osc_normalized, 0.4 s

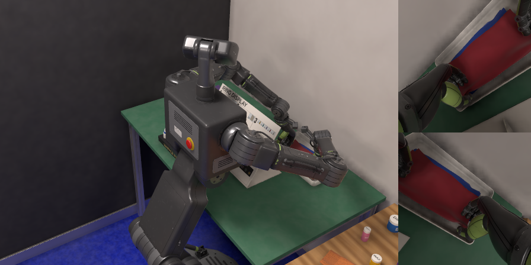R 521 -113 33, -34 9 -94, 94 4 -34, 29, tips 15 25 124, 21 69 125, 4 69 125, -12 69 122, -27 70 109. L 521 92 32, -34 5 -94, -94 6 35, 29, tips 15 -25 124, 21 -69 125, 4 -68 125, -13 -69 122, -28 -70 109. Base. Camera -722 -1112 1347, 44 68 -59, 84 -54 1

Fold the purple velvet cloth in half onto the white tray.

[-0.004, -0.004, 0.034, 0.000, 0.000, 0.000, 0.42, 0.000, 0.000, 0.000, 0.000, 0.000, 0.000, 0.000, 0.000, 0.000, 0.000, 0.000, 0.000, 0.000, 0.000, 0.000, 0.002, 0.002, 0.030, 0.000, 0.000, 0.000, 0.42, 0.000, 0.000, 0.000, 0.000, 0.000, 0.000, 0.000, 0.000, 0.000, 0.000, 0.000, 0.000, 0.000, 0.000, 0.000, 0.000, 0.000, 0.000]
